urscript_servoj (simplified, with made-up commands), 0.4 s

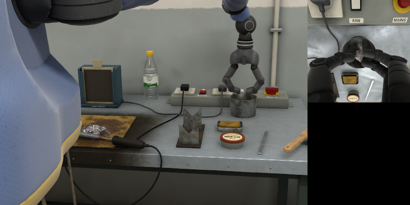R joints 99 33 -133 50 -64 30 -155, 973 -548 86, -1 0 -100, -7 -100 0, 18, tips 0 -22 159, 15 19 160, -15 19 160. Torso joints 692. Camera -696 -507 555, 94 18 -29, 18 -98 -3
servoj([1.7218, 0.5780, -2.3227, 0.8653, -1.1143, 0.5185, -2.7101])
rq_move(224)
set_thumb([0.000, -0.022, 0.159])
set_index([0.015, 0.019, 0.160])
set_middle([-0.015, 0.019, 0.160])
set_torso([0.692])

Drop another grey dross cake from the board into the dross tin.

servoj([1.7221, 0.5779, -2.3235, 0.8646, -1.1143, 0.5181, -2.7107])
rq_move(218)
set_thumb([0.000, -0.025, 0.159])
set_index([0.015, 0.021, 0.160])
set_middle([-0.015, 0.021, 0.160])
